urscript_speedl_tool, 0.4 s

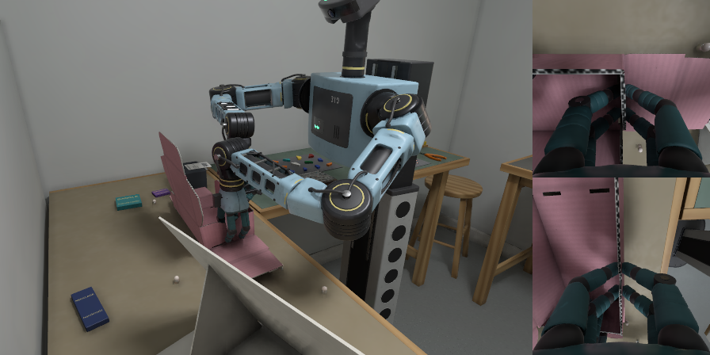R -74 426 881, -3 100 -2, 87 4 48, 0, tips 19 -6 129, 19 6 129, -19 6 129, -19 -6 131. L -79 467 771, 0 100 0, 49 0 -87, 0, tips 19 9 130, 19 -5 130, -19 -7 131, -19 7 131. Base. Camera 521, 0 37 93, 100 -1 0

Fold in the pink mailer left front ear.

speedl(in_tool([-0.033, 0.005, 0.039, 0.00, 0.01, 0.08]), a=5) # right
rq_move(255) # right
set_thumb([0.000, 0.000, 0.000]) # right
set_index([0.000, 0.000, 0.000]) # right
set_middle([0.000, 0.000, 0.000]) # right
set_ring([0.000, 0.000, 0.000]) # right
speedl(in_tool([-0.003, 0.030, 0.038, -0.02, -0.01, 0.08]), a=5) # left
rq_move(255) # left
set_thumb([0.000, 0.000, 0.000]) # left
set_index([0.000, 0.000, 0.000]) # left
set_middle([0.000, 0.000, 0.000]) # left
set_ring([0.000, 0.000, 0.000]) # left
set_base([0.000, 0.000, 0.000])
